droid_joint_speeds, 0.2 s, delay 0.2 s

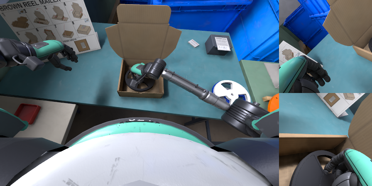R joints 28 29 -58 109 24 -61 23, 405 15 36, 0 2 -100, 77 64 1, 17, tips 17 23 124, 18 65 125, 6 45 63, -10 43 56, -22 42 51. L joints 27 111 -45 140 56 -23 44, 373 284 212, 12 -6 -99, -93 34 -14, 26, tips 15 -26 125, 21 -68 126, 4 -67 125, -13 -67 122, -27 -70 109. Torso joints 329. Base. Head 0 63. Camera 82 0 563, 41 0 -91, 0 -100 0

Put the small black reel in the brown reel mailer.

[0.00, 0.00, 0.00, -0.02, 0.00, 0.01, -0.01, 0.98, 0.009, 0.036, -0.021, 0.008, -0.038, -0.027, 0.000, 0.000, 0.000, 0.000, 0.000, 0.000, 0.000, 0.000, 0.000, 0.00, 0.00, 0.00, 0.00, 0.00, 0.00, 0.00, 0.73, 0.000, 0.000, 0.000, 0.000, 0.000, 0.000, 0.000, 0.000, 0.000, 0.000, 0.000, 0.000, 0.000, 0.000, 0.000, 0.000, 0.000, 0.000, 0.00, 0.00, 0.00]
